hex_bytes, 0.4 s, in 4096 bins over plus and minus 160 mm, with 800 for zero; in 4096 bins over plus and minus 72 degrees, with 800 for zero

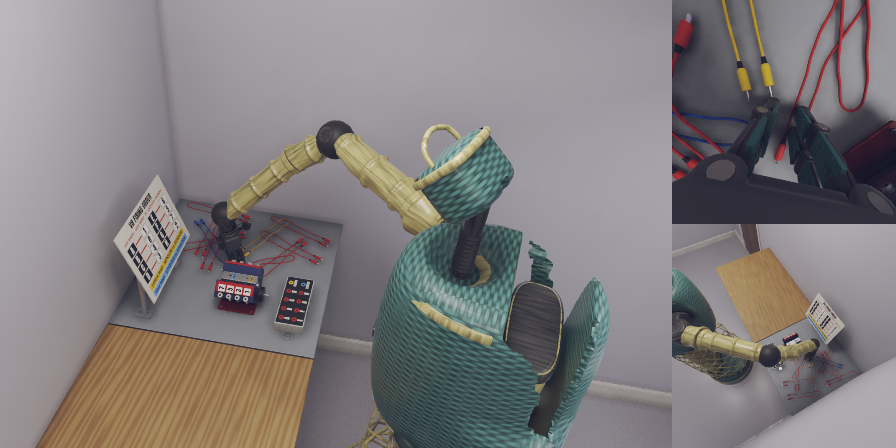R -236 1510 1546, 15 99 7, 44 0 -90, 24. Base. Camera 1534, 5 65 76, 100 -8 0

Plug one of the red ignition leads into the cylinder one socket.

8008187FE800800800C84800800800
